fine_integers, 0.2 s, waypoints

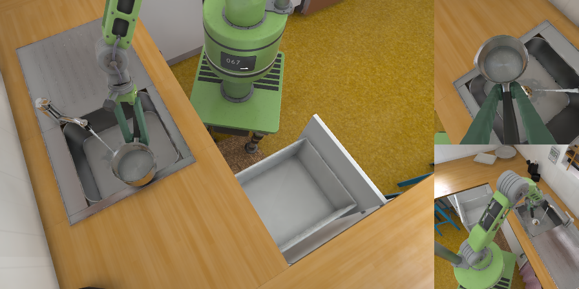R 636 -292 967, 34 4 -94, 17 -98 2, 20. Camera 957 47 1788, -39 -7 -92, -16 99 -1
63601,-29229,96729,-30733,-2727,-5427,2024

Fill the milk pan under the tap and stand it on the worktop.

66596,-24713,97122,-30354,-4317,-5650,96
